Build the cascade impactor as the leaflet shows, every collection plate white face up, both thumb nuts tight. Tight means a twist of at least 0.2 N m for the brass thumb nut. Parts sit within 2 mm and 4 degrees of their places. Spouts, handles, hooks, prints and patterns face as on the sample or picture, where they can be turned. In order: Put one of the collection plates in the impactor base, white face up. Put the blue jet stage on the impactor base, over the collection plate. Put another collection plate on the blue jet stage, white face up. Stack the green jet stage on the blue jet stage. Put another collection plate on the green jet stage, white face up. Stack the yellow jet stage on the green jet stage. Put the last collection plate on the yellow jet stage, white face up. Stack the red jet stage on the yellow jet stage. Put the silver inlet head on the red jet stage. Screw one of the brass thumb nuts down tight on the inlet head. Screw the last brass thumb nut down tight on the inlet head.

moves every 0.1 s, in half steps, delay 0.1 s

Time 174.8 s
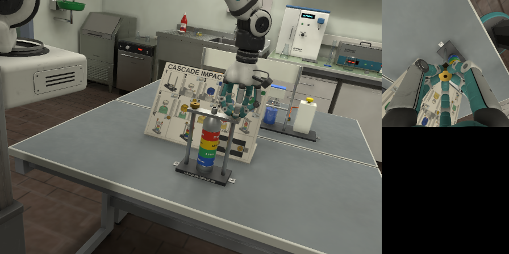C523 R542573464500600500420500560021t500481644i519494644m511515644r489515644l482495644e469447434

R497502499500610500500
R496502500500610500500
R496502500502608499500
R496502500502608499500
R496502500501608502500
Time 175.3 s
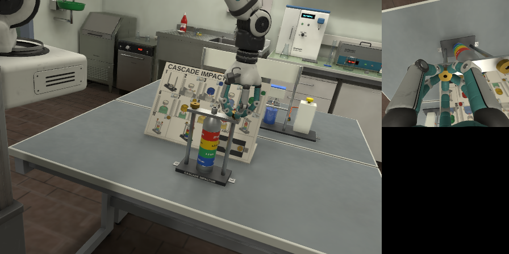C523 R542573464501600500507500600021t500481644i518494644m511515644r489515644l482495644e469447434

R496502500501608502500
R496502500500610500500
R496502500500610500500m484470476r520469470l536506472
R496502500500608500500
R496502500500608500500
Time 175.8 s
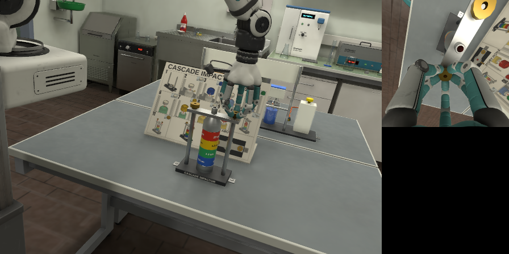C523 R542573464500600500588500548021t500481644i518494644m511515644r489514644l482495644e469447434

R496502500500610500500
R496502500502610499500
R496502501502608499500
R496502501500608500500
R496502501501608502500
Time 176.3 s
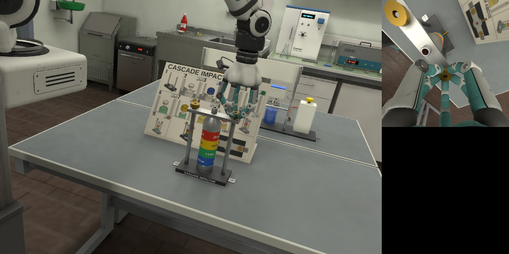C523 R542573464500600500588500453021t500481644i518494644m511515644r489514644l482494644e469447434

R496502501500608500500
R496502501500610500500
R496502501500610500500
R496502501500608500500
R496502501500608500500t500526482i464514466r521470469l536507471
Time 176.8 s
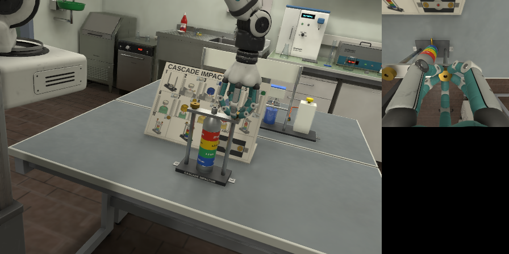C523 R542574464500600500509500400021t500481644i518495644m511516644r489514644l482494644e469447434

R496502501500608500500
R498502501500608500500
R498502501500598500500
R498500501502584499500
R498500501502556499500
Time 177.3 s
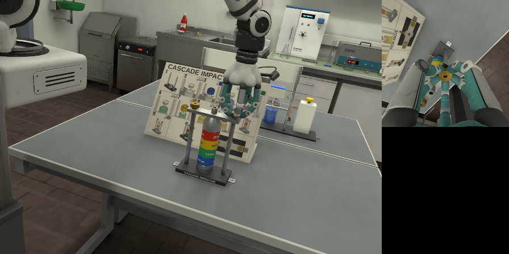C523 R542574464500600500425500434021t500481644i519494644m511516644r489515644l482495644e469447434

R498502501500524500500
hold
hold
R498502501500502500500t500518489i474511481m488479486r515478482l525505483
Rt500504498i493503497m497494498r504494497l507501497
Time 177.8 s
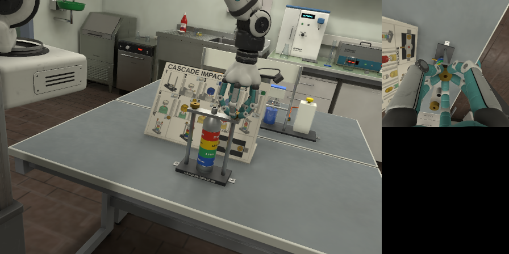C523 R542574464500600500415500448021t500481644i519494644m511516644r489515644l482495644e469447434

Rt500499500i500500501m500500501r500500501l500500501
Ri500500499m500500499r499500500l499500500
Rt500500499i500500499m500500499r500500499
R497502499500498500500t500500499i500500499m500500499r500500499l500499499
R497502499500492500500t500498500i501500500m501501500r499501500l499499500
R497500499500484500500t500498500r499501500l499499500
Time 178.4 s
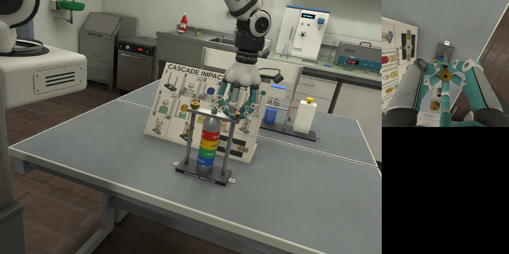C523 R542574464500600500415500447026t500478644i521493644m512518644r488517644l480494644e469447434

R497500499500468500500r499501499
R497498499502448499500
R497498499502424499500t500501500
R499496498500404500500
R497496499500394500500i500500499r500500501
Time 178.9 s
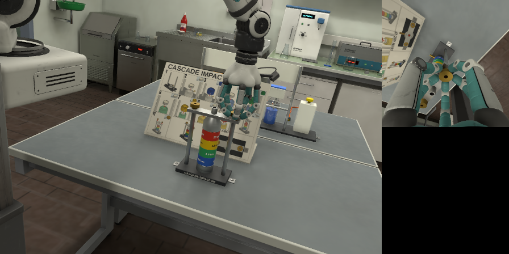C523 R542574464500600500449500414029t500477644i522494645m513519645r487518644l479494644e469447434

R498498501500392500500
R497498499500392500500
R499498498500392500500i499500500m500499499
R499498498500394500500
R497498499500394500500
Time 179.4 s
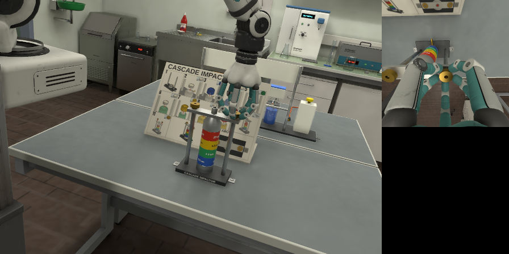C523 R542574464500600500544500410029t500478644i522494644m513519644r487518645l479494644e469447434

R497498499500392500500
R497496499500392500500
R498496501500392500500m500499500r501499499
R498498501500392500500
R499498498500392500500
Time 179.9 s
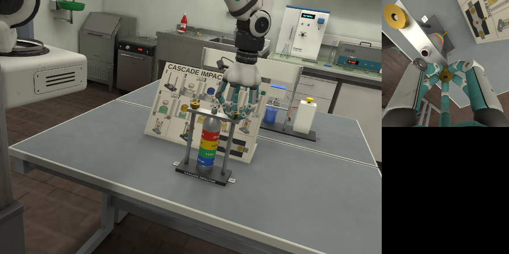C523 R542574464500600500599500488029t500478644i521494644m513518644r486518645l479493644e469447434

R499498498500392500500r502499499
R497498499500392500500
R497498499500392500500
R497498499500392500500
R497498499500392500500r502499499
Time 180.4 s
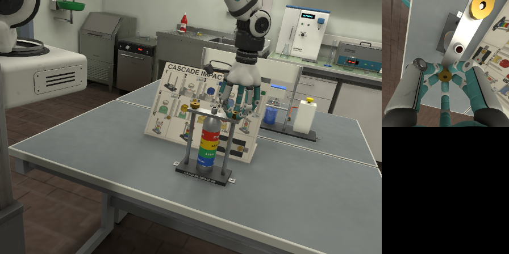C523 R542574464500600500564500577028t500478644i521494644m513518644r487517644l479493644e469447434

R497498499500394500500
R497496499500394500500
R497496499500392500500
R497498499500392500500
R497498499500392500500
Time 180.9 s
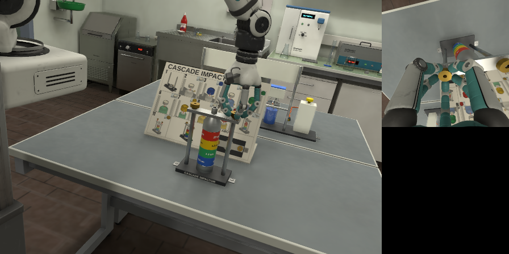C523 R542573464500600500470500595028t500477644i521494644m513518644r487517644l479493644e469447434

R497498499500392500500
R497498499500392500500r501500500
R497498499500392500500
R497498499502392499500
R498498501502404499500r499500500
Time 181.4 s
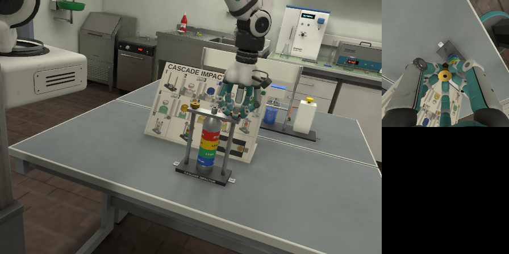C523 R542574464500600500404500527028t500477644i522494644m513518644r488517644l479493644e469447434

R499496498500418500500
R499496498500446500500t500501499i500499500
R497498499500478500500
hold
hold
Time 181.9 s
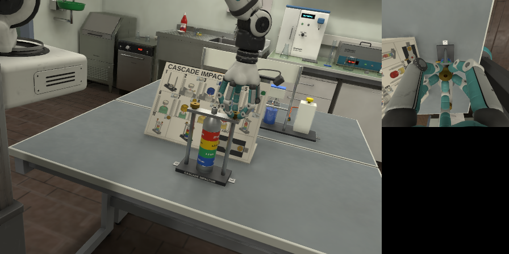C523 R542573464500600500403500476028t500477644i522493644m513518644r487517644l479493644e469447434

Rt500494503i502499502m502502502r498503503l498499502
R497498499500502500500i500500502m500500502r500501503l500500502
Ri499500502l501500502
Ri497501501m498498501r502497501l503501501
Ri496501500m498497500r503497500l504501500
R499498498502506499500t500507497i491503495m495493496r506492495l509503495
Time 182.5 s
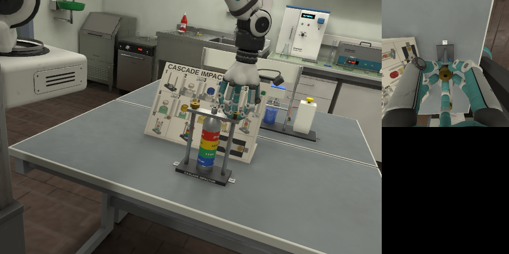C523 R542573464500600500403500477031t500472647i522493647m513518647r487517647l480493647e469447434

R499498498501530497500t500520490i475508484m485480485r515479484l524508484
R498498501499556498500t500530482i463512470m478470471r522469470l536512470
R500496500500582500500t500526482i462513466m477469467r523468466l538512466
R499496498500598500500t500525483i462513467r523469467l537511467
R499494498500606500500i462512467m476470468r523470468l537511468
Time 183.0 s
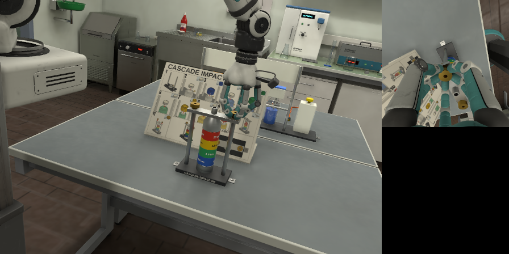C523 R542574465500600500406500534021t500480643i519494645m512514644r489514645l483495645e469447434

R497494499500608500500t500524484
R497494499500608500500l536512468
R497494497500608500500
R497494497500608500500
R495494498500608500500
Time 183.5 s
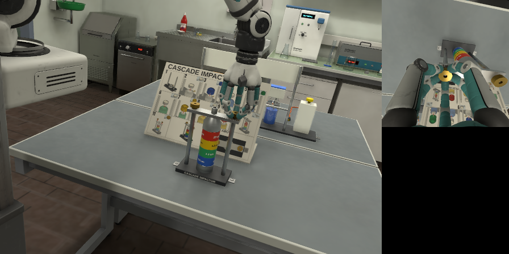C523 R542574465500600500477500597021t500480643i519494645m512514644r489514645l483495645e469447434

R495494498500608500500
R495494498500608500500
R495494498500608500500
R496494500500608500500
R494494500500608500500
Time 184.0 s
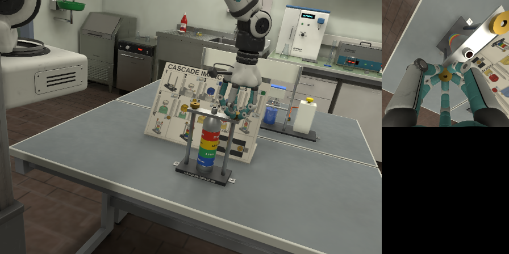C523 R543574464500600500569500572021t500480643i519494645m512514644r489514645l482495645e469447434

R494494500500608500500
R494494500500608500500
R494494500500608500500m475471468r524470467l537510468
R494494500500608500500
R494494502502608499500i464515467m473473468l538506468
